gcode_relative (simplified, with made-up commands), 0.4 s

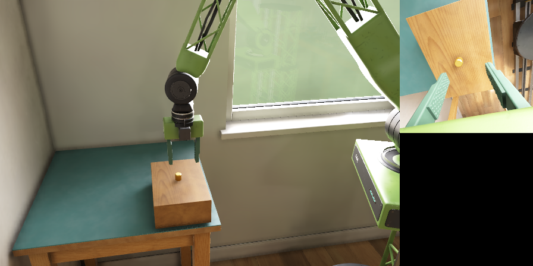R 721 115 157, 1 0 -100, -93 -37 -1, 69. Base. Camera 494 939 681, 19 -87 -45, -98 -21 0

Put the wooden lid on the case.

G91 G1 X-28.8 Y-4.3 Z24.5 A0.0 B0.0 C0.0 S79.9
